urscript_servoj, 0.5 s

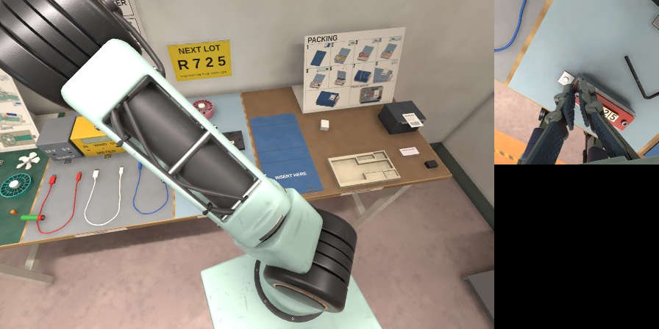R joints -46 45 -32 124 58 27 108, 401 119 53, 1 0 -100, 62 -78 0, 8. Torso joints 430. Base. Camera -13 111 754, 52 -19 -83, -35 -94 0
servoj([-0.7994, 0.7928, -0.5605, 2.1653, 1.0168, 0.4641, 1.8913])
rq_move(240)
set_torso([0.430])
set_base([0.000, 0.000, 0.0000])

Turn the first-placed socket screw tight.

servoj([-0.5955, 0.7172, -0.3103, 2.1836, 0.6903, 0.3271, 1.0361])
rq_move(212)
set_base([0.000, 0.000, -0.0001])
